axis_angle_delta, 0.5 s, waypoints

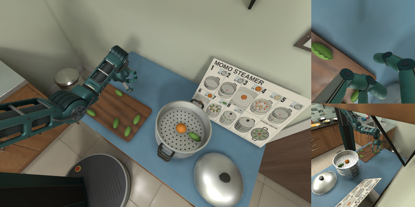R 530 319 100, 33 -6 -94, 69 -67 28, 45, tips 0 30 107, 27 16 152, -27 16 152. Base. Camera 437 -174 739, 23 44 -87, 90 -44 1

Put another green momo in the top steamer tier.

position: -7.8 3.8 -3.7; rotation: -0.26 0.31 -0.91 24.5; gripper: 4.5; thumb: 0.0 0.0 -0.1; index: 0.0 0.0 0.0; middle: 0.0 0.0 0.0
base: 0.0 0.0 0.0
